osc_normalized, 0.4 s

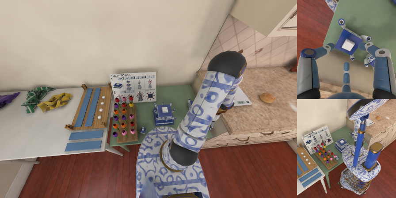R 276 -306 148, 0 0 -100, 100 1 0, 69, tips 0 -42 146, 37 21 146, -37 21 146. Base. Camera 12 146 867, 57 -4 -82, -7 -100 0

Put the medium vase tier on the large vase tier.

[0.016, 0.001, -0.034, 0.007, 0.000, 0.007, 0.07, 0.000, 0.013, 0.000, -0.012, -0.006, 0.000, 0.016, -0.012, 0.000, 0.000, 0.000, 0.000]
